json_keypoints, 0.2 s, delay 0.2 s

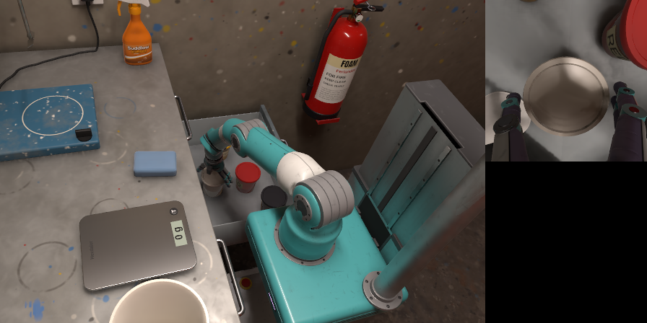R 130 -481 87, -12 -13 -98, -77 64 0, 106, tips 0 -64 122, 10 63 123, -10 63 123. Camera 454 404 1288, -28 -59 -76, -95 29 13
{"arm": {"points": [144.1, -464.3, 205.1, 178.2, -520.9, 86.8, 81.7, -440.1, 87.3], "thumb": [0.0, -64.0, 122.5], "index": [9.7, 62.9, 123.2], "middle": [-9.7, 62.9, 123.3]}}

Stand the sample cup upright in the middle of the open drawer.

{"arm": {"points": [144.2, -464.7, 267.8, 178.3, -521.3, 149.5, 81.7, -440.6, 150.0], "thumb": [0.0, -64.5, 122.5], "index": [9.7, 62.8, 123.3], "middle": [-9.7, 62.7, 123.4]}}
